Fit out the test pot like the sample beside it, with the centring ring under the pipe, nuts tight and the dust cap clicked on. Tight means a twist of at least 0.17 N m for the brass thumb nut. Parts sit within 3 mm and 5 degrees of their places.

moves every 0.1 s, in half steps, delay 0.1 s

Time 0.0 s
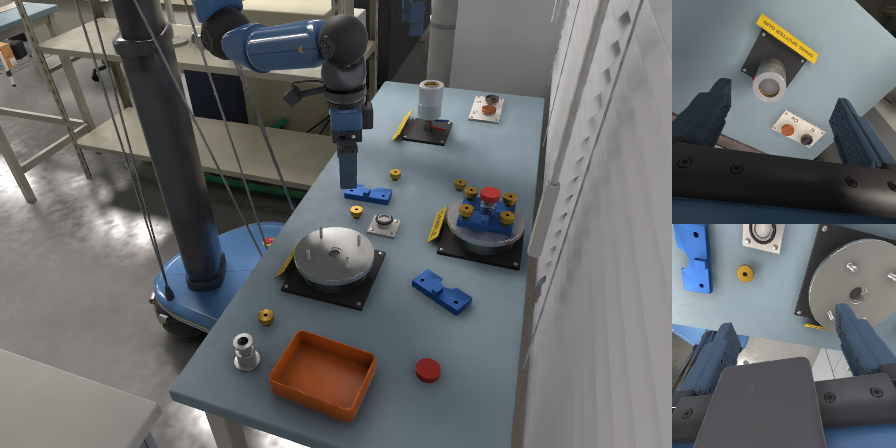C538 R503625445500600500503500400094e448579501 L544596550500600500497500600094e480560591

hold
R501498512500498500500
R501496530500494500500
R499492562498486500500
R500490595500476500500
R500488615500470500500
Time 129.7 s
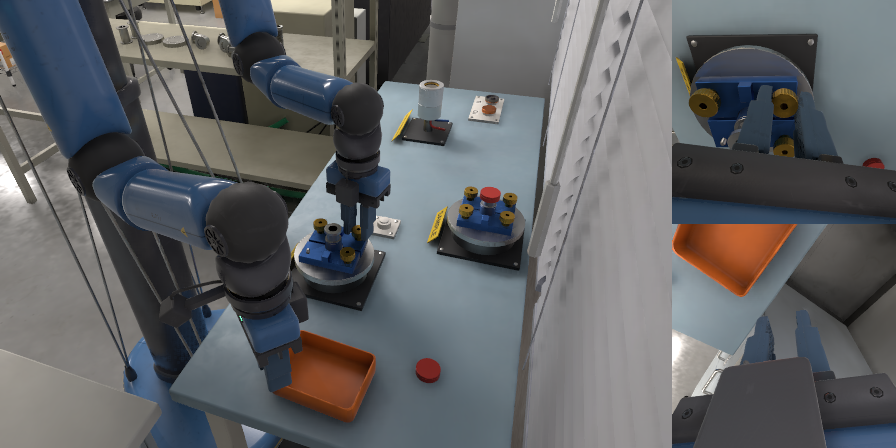C538 R478632343500600500542500409024e422590398 L507642422500600500578500438024e464588489

L500498502500618498500
L500498502500618500500
L500498500500618500500
L500498500500618500500
L500498500500610500510
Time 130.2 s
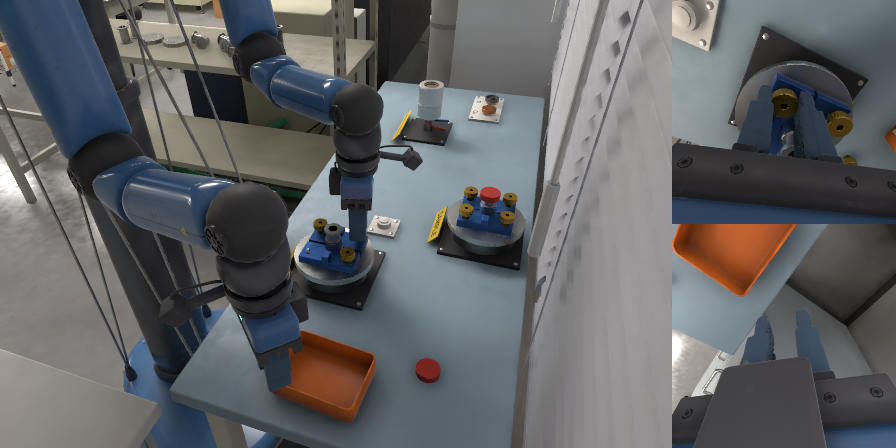C538 R478632343500600500542500409024e422590398 L507643422500600500478500402024e464588489

L500498500500568500507
L500498500500524500500
hold
hold
hold
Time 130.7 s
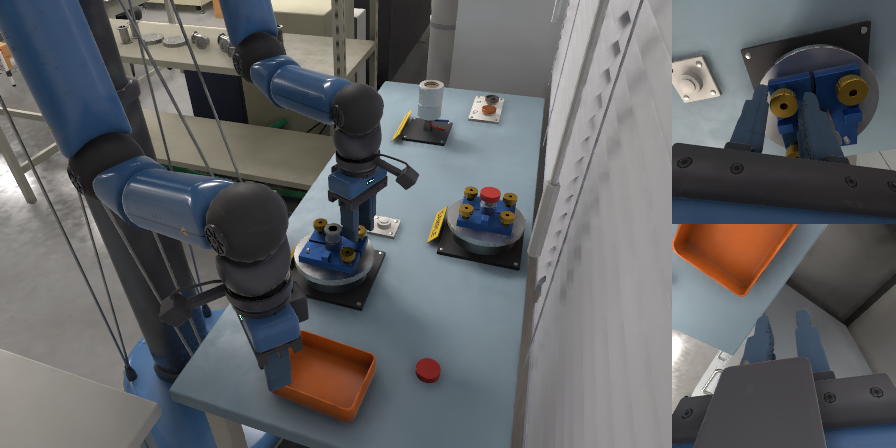C538 R478632343500600500542500409024e422589398 L507642422500600500431500427031e464588489

L500500502500492500500
L500500502500450500500
L500500500500406500500
L500498500500386500500
L500498500500382500500
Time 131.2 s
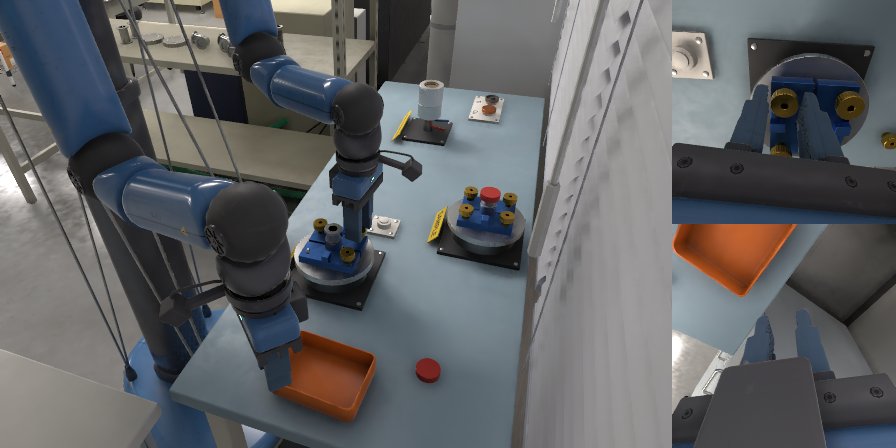C538 R478632343500600500542500409024e422590398 L507642422500600500463500407031e464588489

L500500500500382500500
L500500500500382500500
L500500500500382500500
L500500500500382500500
L500500500500382500500
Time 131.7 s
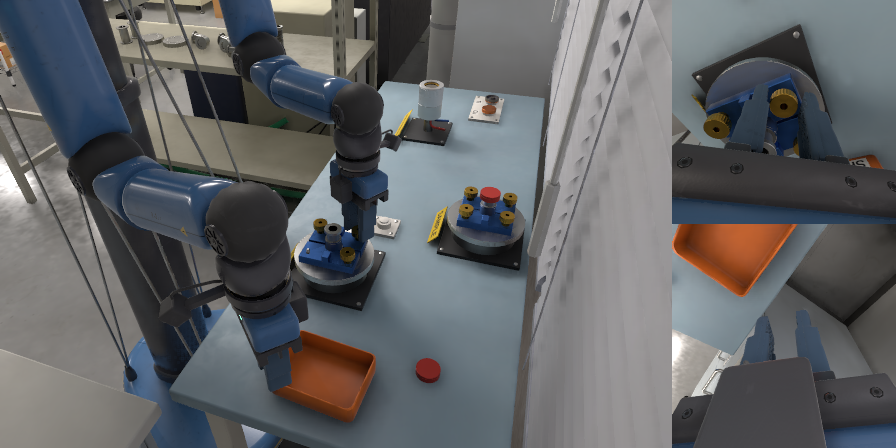C538 R478632343500600500542500409024e422590398 L507642422500600500567500426031e464588489

L500498500500382500500
L498498500500382500500
L498500500500382500500
L500500502500384502500
L500500502498382500500
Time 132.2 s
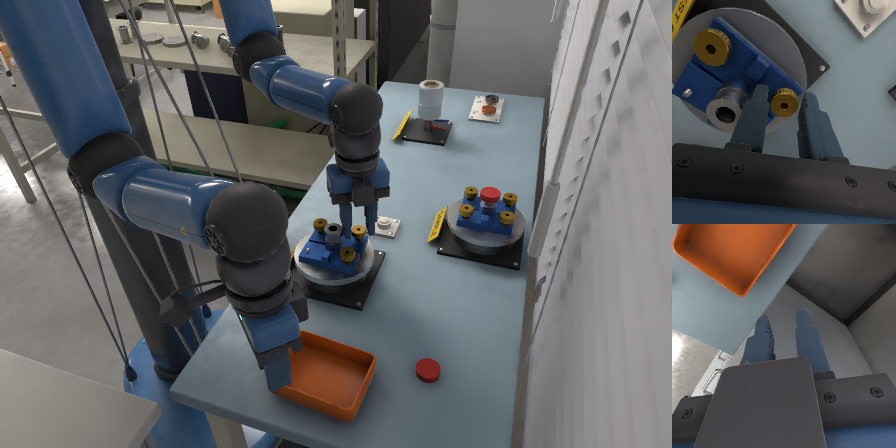C538 R478632343500600500542500409024e422590398 L507642422500600500596500529031e463588489

L500500500500382500500
L500500500500382502500
L500498500500382500500
L500498500500382500500
L500500500500382500500
